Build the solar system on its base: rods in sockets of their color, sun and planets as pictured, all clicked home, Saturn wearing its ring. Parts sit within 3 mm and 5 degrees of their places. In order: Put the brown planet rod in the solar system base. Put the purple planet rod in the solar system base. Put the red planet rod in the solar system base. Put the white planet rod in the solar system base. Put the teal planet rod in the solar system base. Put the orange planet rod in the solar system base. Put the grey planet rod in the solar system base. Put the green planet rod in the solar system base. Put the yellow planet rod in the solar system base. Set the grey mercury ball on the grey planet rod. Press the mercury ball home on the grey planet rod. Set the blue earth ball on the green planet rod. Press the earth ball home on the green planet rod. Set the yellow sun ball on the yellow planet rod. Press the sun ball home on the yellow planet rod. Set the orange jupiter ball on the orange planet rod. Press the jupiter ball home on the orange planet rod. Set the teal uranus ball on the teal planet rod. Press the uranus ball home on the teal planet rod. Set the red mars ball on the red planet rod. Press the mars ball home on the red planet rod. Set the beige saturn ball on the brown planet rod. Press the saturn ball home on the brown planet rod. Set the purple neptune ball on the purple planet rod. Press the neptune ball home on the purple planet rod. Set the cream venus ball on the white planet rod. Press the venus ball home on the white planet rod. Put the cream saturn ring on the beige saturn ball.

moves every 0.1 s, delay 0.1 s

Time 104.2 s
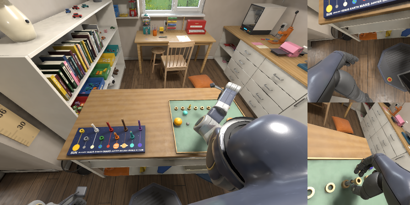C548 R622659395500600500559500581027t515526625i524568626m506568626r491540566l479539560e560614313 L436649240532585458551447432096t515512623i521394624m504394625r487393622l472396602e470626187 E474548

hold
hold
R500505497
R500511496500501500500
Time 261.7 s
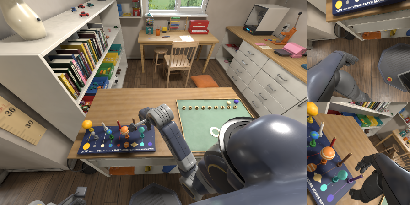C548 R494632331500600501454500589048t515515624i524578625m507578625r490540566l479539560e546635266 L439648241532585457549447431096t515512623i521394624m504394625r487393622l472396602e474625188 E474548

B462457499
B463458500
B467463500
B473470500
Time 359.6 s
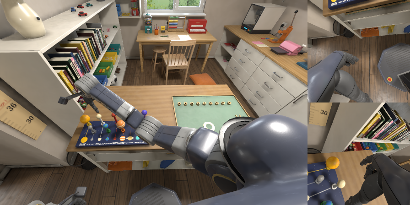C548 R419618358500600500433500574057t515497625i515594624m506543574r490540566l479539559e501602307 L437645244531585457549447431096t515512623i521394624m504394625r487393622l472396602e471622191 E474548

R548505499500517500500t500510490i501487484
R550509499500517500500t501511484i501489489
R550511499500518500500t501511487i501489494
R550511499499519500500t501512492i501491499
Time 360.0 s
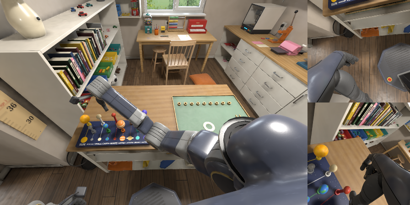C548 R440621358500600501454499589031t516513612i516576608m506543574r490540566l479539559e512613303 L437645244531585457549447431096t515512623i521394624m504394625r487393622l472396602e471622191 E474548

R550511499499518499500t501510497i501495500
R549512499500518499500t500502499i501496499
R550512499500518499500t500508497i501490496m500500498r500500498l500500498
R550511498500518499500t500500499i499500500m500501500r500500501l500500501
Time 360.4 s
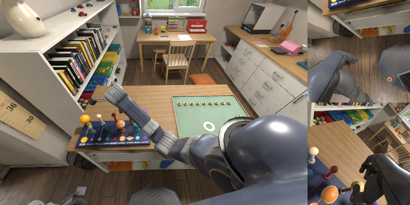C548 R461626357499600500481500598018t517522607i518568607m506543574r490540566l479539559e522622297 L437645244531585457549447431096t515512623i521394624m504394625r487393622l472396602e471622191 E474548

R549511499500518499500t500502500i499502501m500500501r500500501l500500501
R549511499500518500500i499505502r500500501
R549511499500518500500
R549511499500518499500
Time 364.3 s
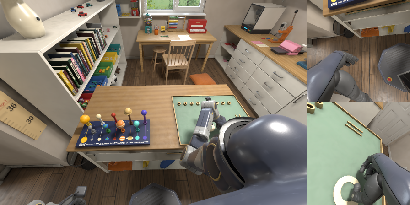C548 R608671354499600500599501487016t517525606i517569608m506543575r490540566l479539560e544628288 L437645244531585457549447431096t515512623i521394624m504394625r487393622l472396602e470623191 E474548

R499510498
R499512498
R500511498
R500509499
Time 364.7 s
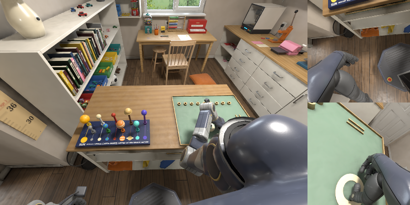C548 R608676353500600500599500487016t517525606i517569608m506543575r490540566l479539560e544629287 L437645244531585457549447431096t515512623i521394624m504394625r487393622l472396602e470623191 E474548

R500507499
R500503499
hold
Rt501504500i501496500
Rt501505500i501495500
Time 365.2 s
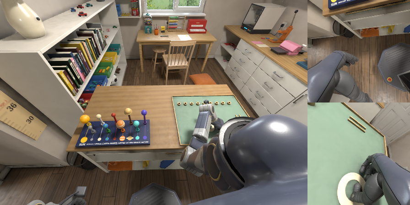C548 R608678354500600500599500487016t517525606i517568608m506543575r490540566l479539560e544629287 L437645244531585457549447431096t515512623i521394624m504394625r487393622l472396602e470623191 E474548

hold
Ri500495500
Rt500501500i500495500
Rt500502500i500495500
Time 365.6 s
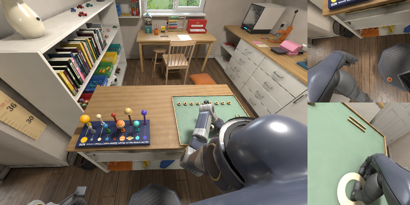C548 R608678353500600500599500487008t518530606i518562608m506543574r490540566l479539560e544629287 L437645244531585457549447431096t515512623i521394624m504394625r487393622l472396602e470623191 E474548

Rt500503500i501495500
Rt500504500i501495500
Rt500500499i500499499m500500499
Rt500503498i500497498m500500497r500500497l500500498
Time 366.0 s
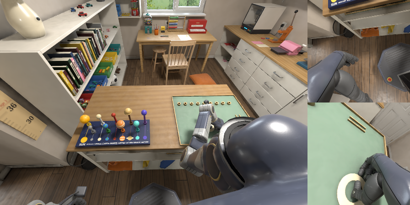C548 R608678354500600500599500487005t517531607i519559609m506543574r490540566l479539560e544629287 L437645244531585457549447431096t515512623i521394624m504394625r487393622l472396602e470623191 E474548

hold
R500497499t501505498i501496498m500500497r500500497l501500497
R500493499t501504498i501495498m500500497r500500497
R500491499m500500497r500500497l501501498
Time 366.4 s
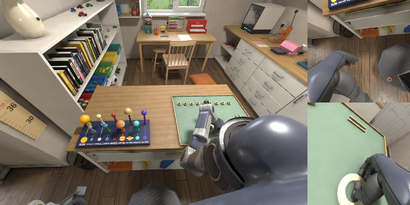C548 R608677353500600500599500487005t517532607i518560608m506543571r490540563l479539557e544629287 L437645244531585457549447431096t515512623i521394624m504394625r487393622l472396602e470623191 E474548

R500489499m500500497r500500497l500500498
R500485499
R500480499m500500497r500501497l500500498
R499480499
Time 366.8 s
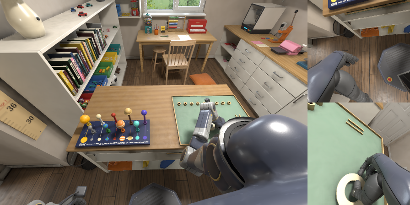C548 R608672353500600500599500486005t518532607i518560608m506543567r490540560l479540555e544629288 L437645244531585457549447431096t515512623i521394624m504394625r487393622l472396602e470623191 E474548

R499482499
R500488499m500501498r499501499l500501499
hold
hold
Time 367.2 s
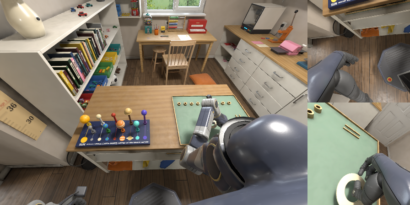C548 R608666353500600500599500487005t518532607i518560608m506544565r490541558l478541553e544628288 L437645244531585457549447431096t515512623i521394624m504394625r487393622l472396602e470623191 E474548

hold
hold
R497499503500498500500
R493499509500494500500
R488499516500489500500
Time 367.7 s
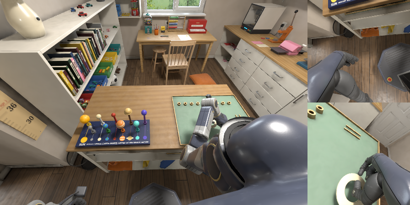C548 R607666355500600500600500491005t518532607i518560608m506544564r490542558l478541553e544628289 L437645244531585457549447431096t515512623i521394624m504394625r487393622l472396602e470623191 E474548

R484500521501485500500
R482500523501482500500
R482499524500482500500
R482499524500482500500
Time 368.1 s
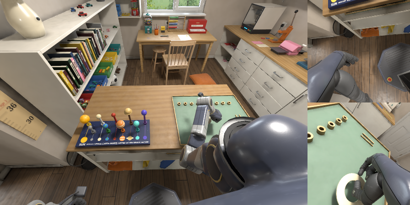C548 R599666366500600500599500516005t518532607i518560608m506544564r490542558l478541553e543628289 L437645244531585457549447431096t515512623i521394624m504394625r487393622l472396602e470623191 E474548

R482499525501482500500
R482499524501482500500
R482499524500482500500
R482499524500482500500
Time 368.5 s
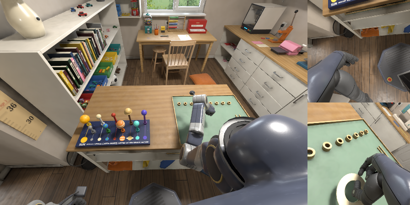C548 R591666378501600500590500543005t518532607i518560608m506544564r490542558l478541553e543627292 L437645244531585457549447431096t515512623i521394624m504394625r487393622l472396602e470623191 E474548

R482499524501482500500
R481499524501482500500
R482499524500483500500e505496510
R482499524500483501500
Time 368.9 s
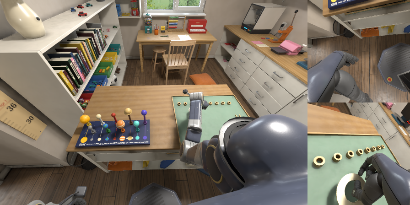C548 R583666389501600500575500566005t518532607i518560608m506544564r490542558l478541553e544626296 L437645244531585457549447431096t515512623i521394624m504394625r487393622l472396602e470623191 E474548

R482499525501482501500
R482499525501482500500
R482499524500482500500
R482499524500482500500
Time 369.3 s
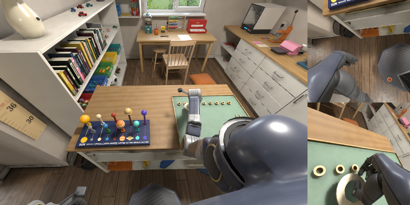C548 R575666401500600500554500584005t518532607i518560608m506544564r490542558l478541553e546623302 L437645244531585457549447431096t515512623i521394624m504394625r487393622l472396602e470622191 E474548

R482499524501482500500
R482498524501483500500
R483498522501484501500
R487499516501488501500
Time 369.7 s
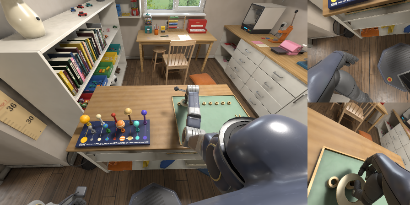C548 R567666412500600500529500596005t518532607i518560608m506544564r490542558l478541553e548618310 L437645244531585457549447431096t515512623i521394624m504394625r487393622l472396602e470622191 E474548

R492499510500492500500
R496498504
hold
R500499499501500500500
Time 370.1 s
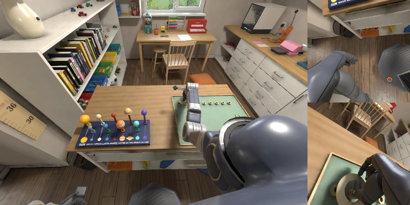C548 R565666415500600500522500597005t518532607i518560608m506544564r490542558l478541553e548616312 L437645244531585457549447431096t515512623i521394624m504394625r487393622l472396602e471622191 E474548

R500499499
hold
R500500498
R499505498500500501500
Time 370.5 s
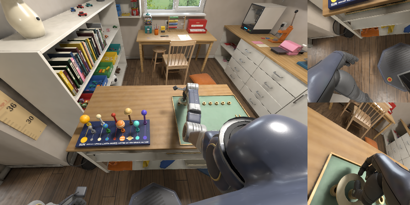C548 R565666415500600501522499598005t518532607i518560608m506544564r490542558l478541553e548616312 L437645244531585457549447431096t515512623i521394624m504394625r487393622l472396602e470622191 E474548

R499510499
R499511499500500501500
R499510499500500501500
R500509499
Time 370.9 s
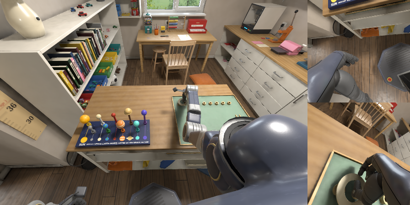C548 R565671415498600500522500598005t518532607i518560608m506544564r490542558l478541553e548616312 L437645244531585457549447431096t515512623i521394624m504394625r487393622l472396602e471622191 E474548

R500507499
hold
hold
hold
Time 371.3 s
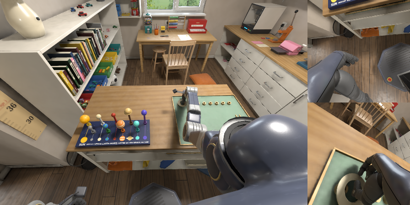C548 R565673415498600500522500598005t518532607i518560608m506544564r490542558l478541553e548616312 L437645244531585457549447431096t515512623i521394624m504394625r487393622l472396602e470622191 E474548

Rt500502499i500498499
Rt500500499i500499500
Rt500498500i500502500
Rt500497500i500503500
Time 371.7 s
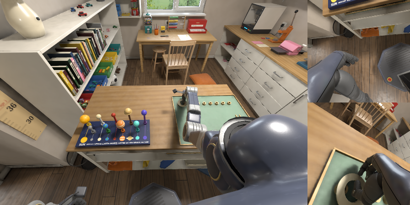C548 R565673415498600500522500598006t518531607i518560608m506544564r490542558l478541553e548616312 L437645244531585457549447431096t515512623i521394624m504394625r487393622l472396602e471622191 E474548

Rt500495500i500505500
Ri499507500m500499504r500500502l500499502
Rm500499507l501498503
Rm500499507r500499506l500499502
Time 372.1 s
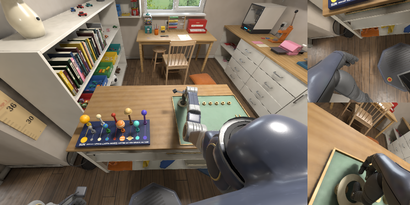C548 R565673415498600500522500598014t518526607i517567608m506543568r490541559l478540554e548616312 L437645244531585457549447431096t515512623i521394624m504394625r487393622l472396602e471622191 E474548

Rm500500506l500500502
Rt499500500r500499505l500500502
R500497499r500500502
R500492499r500500502l501500502
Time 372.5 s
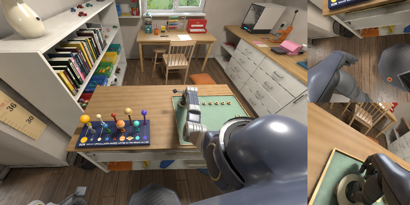C548 R565673415498600500522500598014t517526607i517568608m506543573r490540565l478539557e548616312 L437645244531585457549447431096t515512623i521394624m504394625r487393622l472396602e471622191 E474548

R500484499
R499477498m500500501l501500502
R499476499
R500482499
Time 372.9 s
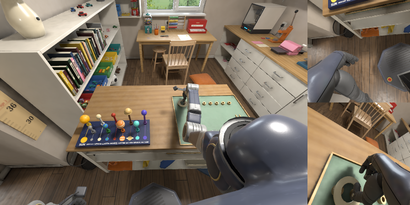C548 R565664415498600500522500598014t517526607i517568608m506543574r490540566l479539559e548616312 L437645244531585457549447431096t515512623i521394624m504394625r487393622l472396602e470622191 E474548

R500489499
hold
hold
hold
R500492499
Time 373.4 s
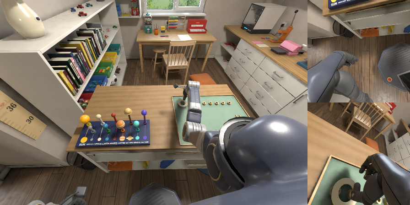C548 R565662415498600500522500598014t517526607i517568608m506543574r490540566l479539559e548616312 L437645244531585457549447431096t515512623i521394624m504394625r487393622l472396602e470622191 E474548

R500484499
R500472499
R500462499
R500455499
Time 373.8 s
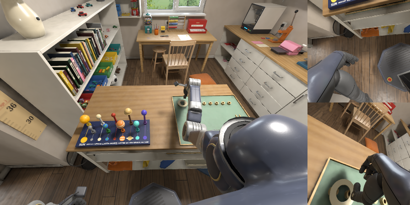C548 R565653415498600501522500598014t517526607i517568608m506543574r490540566l479539559e548614314 L437645244531585457549447431096t515512623i521394624m504394625r487393622l472396602e470622191 E474548

R500454499
R500455499
R500459499
R500469499
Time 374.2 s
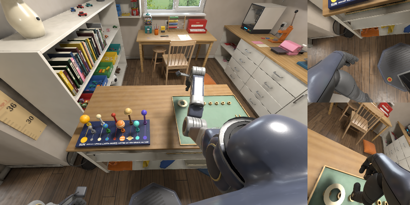C548 R565633415498600501522500598014t517526607i517568608m506543574r490540566l479539559e548610319 L437645244531585457549447431096t515512623i521394624m504394625r487393622l472396602e471622191 E474548

R500480499
R500490499
hold
hold
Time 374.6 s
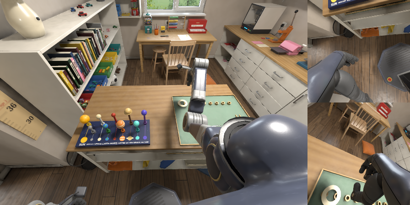C548 R565626415498600500522500598014t517526607i517568608m506543574r490540566l479539559e549608320 L437645244531585457549447431096t515512623i521394624m504394625r487393622l472396602e471622191 E474548

hold
hold
R500497499
R499492501502500501500e505498501
R499484503504500501500e508497502
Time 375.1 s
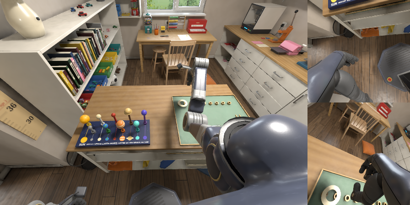C548 R565625416498600501522499598014t517526607i517568608m506543574r490540566l479539559e550608321 L437645244531585457549447431096t515512623i521394624m504394625r487393622l472396602e471622191 E474548

R499477505505501500500e510495504
R497471506506501500500e513493505
R496466506507500501500e516492504
R494462505508500501500e519491504
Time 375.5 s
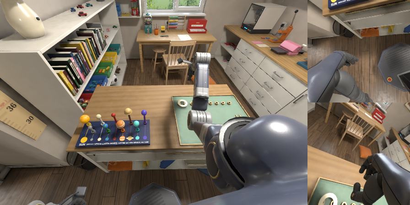C548 R564613419497599510523491597014t517526607i517568608m506543574r490540566l479539559e555605322 L437645244531585457549447431096t515512623i521394624m504394625r487393622l472396602e470622191 E474548

R492461504509500501500e522490503
R490463501508499501500e525488502
R488466498507498501500e527486502
R486471495505498500500e528485500
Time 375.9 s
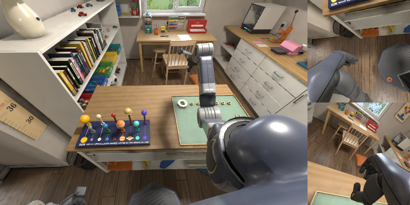C548 R560597421496597522522479595014t517526607i517568608m506543574r490540566l479539559e566600323 L437645244531585457549447431096t515512623i521394624m504394625r487393622l472396602e471622191 E474548

R484478491503498500500e529484499
R484487488501497500500e530484496
R486496485499497499500e530483494
R488504482497498499500e529482493
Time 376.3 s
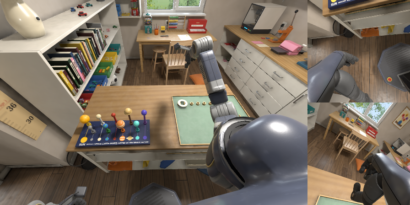C548 R553591416497597524518477596014t517526607i517568608m506543574r490540566l479539559e579592321 L437645244531585457549447431096t515512623i521394624m504394625r487393622l472396602e470622191 E474548

R491512480495499499500e527483492
R495518478493500499500e524483491
R498521477492500499500e522484490
R500523477492501499500e520485490
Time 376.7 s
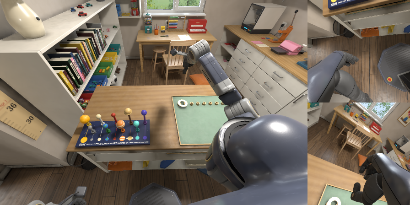C548 R550599407498599515517486597014t517526607i517568608m506543574r490540566l479539559e591585317 L437645244531585457549447431096t515512623i521394624m504394625r487393622l472396602e470622191 E474548

R503523478492502499500e517487491
R504521479492502499500e514488492
R504517482493502500500e512489493
R503513486494501500500e508493495
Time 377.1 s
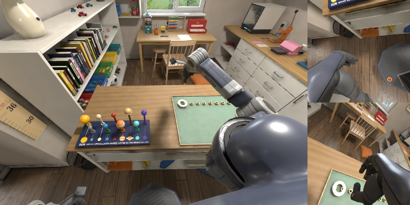C548 R552609398499600503520497598014t517526607i517568608m506543574r490540566l479539559e597580313 L437645244531585457549447431096t515512623i521394624m504394625r487393622l472396602e470623191 E474548

R503508490e504496497
R501503495499501500500
hold
R499499498
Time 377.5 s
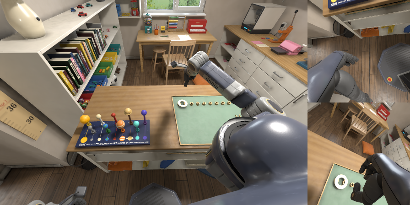C548 R553611395500600500522500598014t517526607i517568608m506543574r490540566l479539559e598579312 L437645244531585457549447431096t515512623i521394624m504394625r487393622l472396602e470622191 E474548

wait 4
Rt501498504i500503505m500500504
Rt501488513i500515514m499505522
Rt500474517i501529516m499529543
Rt500468512i503532509m500552544
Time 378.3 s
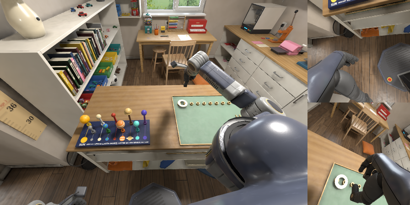C548 R553611395500600500521500598037t518514620i517585623m505549599r490540566l479539559e599579312 L437645244531585457549447431096t515512623i521394624m504394625r487393622l472396602e470622191 E474548

Rt499474504i505518503m501555527
Rt498486499i506508499m501534507
Rm501517500
hold
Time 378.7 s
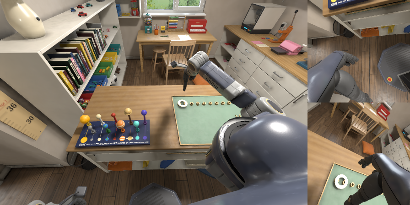C548 R553611395500600500521500598096t516489623i523602625m506603625r490540566l479539559e599579312 L437645244531585457549447431096t515512623i521394624m504394625r487393622l472396602e470622191 E474548

R500500500t499504501i501498500m500498500
R503505504i500498500
R507512509500500499500t499504501
R513524515t500506501i500503499m500500501r500500499
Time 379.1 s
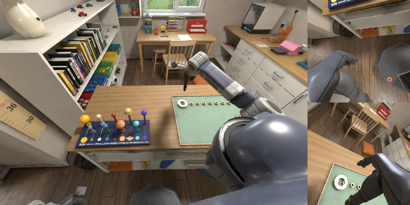C548 R555614398500600500521500598092t515492624i523596627m506601625r490540566l479539559e598580312 L437645244531585457549447431096t515512623i521394624m504394625r487393622l472396602e470622191 E474548

R516535520t500501500m500499500r501500500
R515543518500500500500t500503501i500506498m500498500r500500499e494514499
R512547514t500505501i500503499m500495500r500500497l500500498e493515499
R507549508t500499500i500504499m501500500r499500500l500499500e491519497
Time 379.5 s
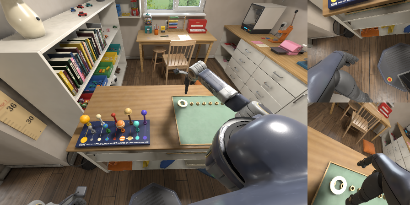C548 R561633406500600499521501598087t515496625i523597627m506599625r490540565l479539559e595587312 L437645244531585457549447431096t515512623i521394624m504394625r487393622l472396602e470623191 E474548

R503551503t500501500i501505499m500499500r500500501e490521496
R501551500t500495499i501503499m500502500l500500501e490521495
R500548499i500501499e489519496
R500536498
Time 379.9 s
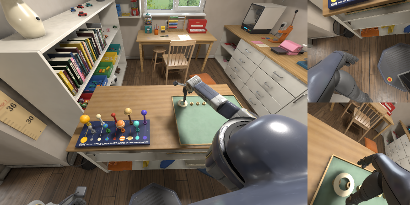C548 R562655407500600499521501598091t515494625i524600626m506599626r490540566l478539559e590595310 L437645244531585457549447431096t515512623i521394624m504394625r487393622l472396602e470622191 E474548

R500522498
R500510498
hold
hold
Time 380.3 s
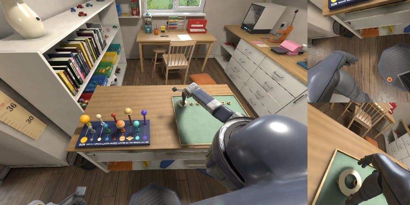C548 R562662407500600500521500598092t515493625i523600625m506600626r490540566l478539559e589598309 L437645244531585457549447431096t515512623i521394624m504394625r487393622l472396602e470622191 E474548

hold
hold
R500503500
R500508499
R500512499
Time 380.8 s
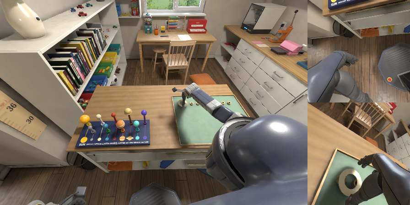C548 R563664407500600500521500598092t515493625i523600625m506600626r490540566l478539559e588599310 L437645244531585457549447431096t515512623i521394624m504394625r487393622l472396602e470623191 E474548

R500514499
R499513498
R500510498
R500505499
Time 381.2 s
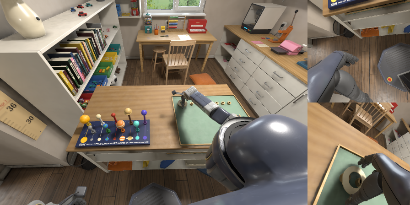C548 R563670407500600500521500598092t515493625i523600625m506600626r490540566l478539559e586601309 L437645244531585457549447431096t515512623i521394624m504394625r487393622l472396602e470622191 E474548

hold
hold
Rt500503500i500496500m500497500
Rt500504500i500495500m500496500
Rt500504500i500495500m500496500
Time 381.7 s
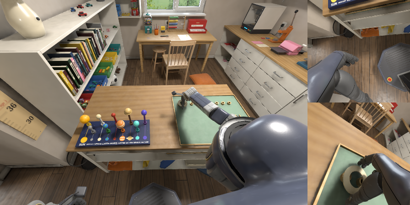C548 R563670407500600500521500598086t515496625i523597625m506597626r490540566l478539559e586601310 L437645244531585457549447431096t515512623i521394624m504394625r487393622l472396602e470622191 E474548

Rt500504500i500495500m500496500
Rt500504500i500495500m500496500
Ri500495500m500496500
Rt500503500i500495500m500495500
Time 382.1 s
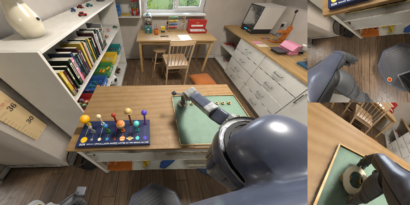C548 R563670407500600500521500598077t515500625i523591625m506593626r490540566l478539559e586601310 L437645244531585457549447431096t515512623i521394624m504394625r487393622l472396602e470622191 E474548

Rt500503500i500495500m500495500
Rt500499500i500501500m500495500
Ri500501500m500499500
Rt500505500i500497500
